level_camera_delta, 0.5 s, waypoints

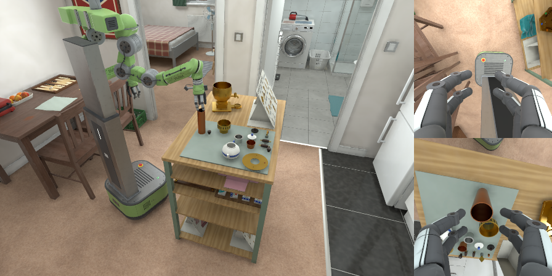R -47 723 1359, 11 99 -1, 12 0 99, 62, tips 19 -39 147, 18 39 146, -18 39 146, -18 -39 146. L -602 854 1790, 0 100 0, 76 0 -66, 40, tips 18 28 146, 18 -28 146, -18 -28 146, -18 28 146. Base. Camera 1794, -1 58 81, 100 2 0

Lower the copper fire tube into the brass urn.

R496503497500500501501t500500499i500500500m500500500r500500500 L501500500500500500499t500500500i500500500m500500500r500500500 B500500500
